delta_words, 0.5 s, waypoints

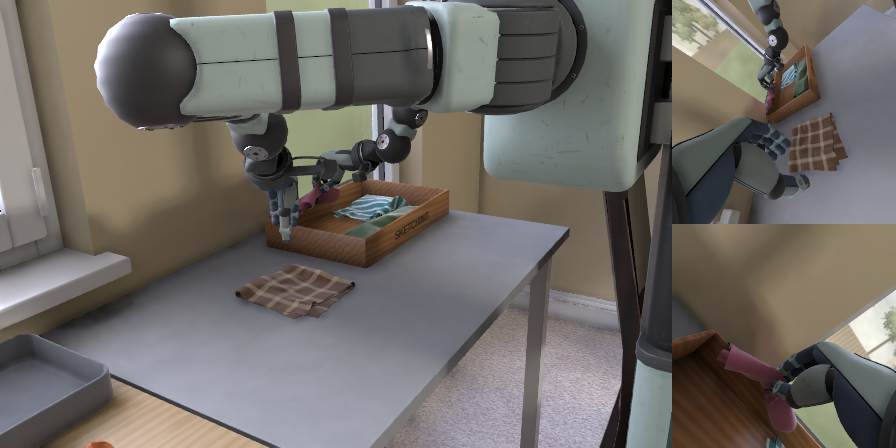R -46 372 1312, -40 87 29, -72 -49 48, 0, tips 13 37 103, 18 49 106, 4 50 106, -11 43 102. L -84 311 887, 1 100 9, -3 9 -100, 40, tips 12 -13 104, 18 -66 105, 3 -65 106, -10 -66 102. Base. Camera 1223, -1 33 94, 100 4 0

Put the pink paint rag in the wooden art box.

R right 36 down 31 near 26 tipnear 2 tipright 3t503517492i498486494m500492497r500501500 L right 0 open 1t500500500i500500500m500500500r500500500 B500500500
